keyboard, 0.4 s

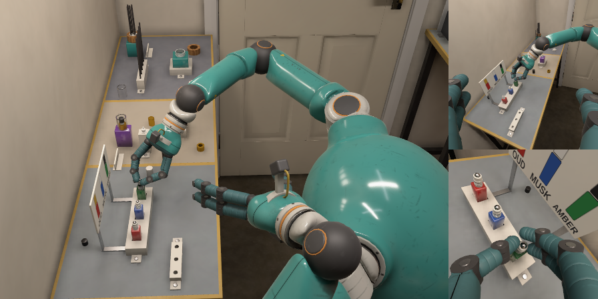R -209 841 855, -54 68 -49, -82 -31 47, 3, tips 0 -13 145, 12 4 146, -12 11 146. L 28 563 559, -45 33 83, 89 17 42, 126, tips 0 75 145, 12 -74 147, -12 -74 147. Base. Camera 937, 0 66 75, 100 0 0

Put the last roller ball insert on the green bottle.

R> f6 x3
